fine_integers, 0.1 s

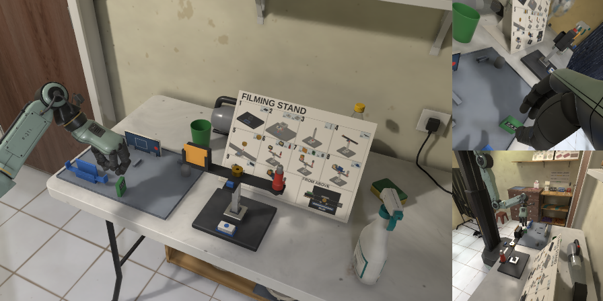R 501 -61 112, -1 0 -100, 31 -95 0, 24, tips 19 35 148, 30 77 150, 8 78 150, -13 48 80. Camera -86 -783 862, 68 39 -62, 51 -86 2
50079,-6127,11229,-31013,-4925,77,2377,1933,3465,14849,3016,7723,14968,769,7780,14986,-1337,4826,7964

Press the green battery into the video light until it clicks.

50512,-7276,8121,-31036,-4883,25,2375,1930,3464,14850,3014,7730,14966,767,7787,14983,-1334,4799,7942
